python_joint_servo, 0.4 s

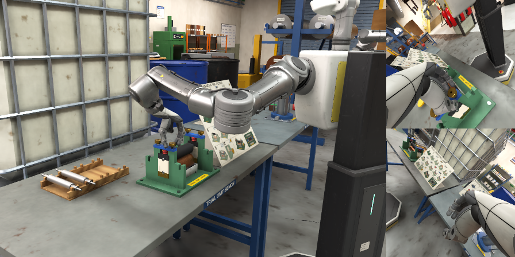R joints 81 123 -72 127 136 -58 -40, 407 -448 351, 0 0 -100, 57 82 0, 34, tips 14 26 134, 25 76 136, 7 76 136, -11 76 131. L joints -51 64 57 111 120 -96 -80, 200 618 179, 2 -2 -100, -31 95 -2, 34, tips 15 -26 134, 26 -76 135, 7 -76 135, -11 -46 63. Torso joints 717. Base. Camera -851 1033 539, 87 -41 -26, -42 -91 2
right.servo_j([1.406, 2.150, -1.265, 2.212, 2.367, -1.020, -0.695])
right.gripper.move(0.034)
right.move_thumb(0.014, 0.026, 0.134)
right.move_index(0.025, 0.076, 0.136)
right.move_middle(0.007, 0.076, 0.136)
right.move_ring(-0.011, 0.076, 0.131)
left.servo_j([-0.886, 1.111, 0.996, 1.933, 2.095, -1.676, -1.400])
left.gripper.move(0.034)
left.move_thumb(0.015, -0.026, 0.134)
left.move_index(0.026, -0.076, 0.135)
left.move_middle(0.007, -0.076, 0.135)
left.move_ring(-0.011, -0.046, 0.063)
torso.move(0.717)
base.move(0.000, 0.000, 0.000)

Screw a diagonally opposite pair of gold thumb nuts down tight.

right.move_thumb(0.015, 0.026, 0.134)
left.servo_j([-0.892, 1.121, 1.024, 1.935, 2.114, -1.695, -1.390])
left.move_index(0.026, -0.076, 0.136)
left.move_ring(-0.011, -0.044, 0.071)
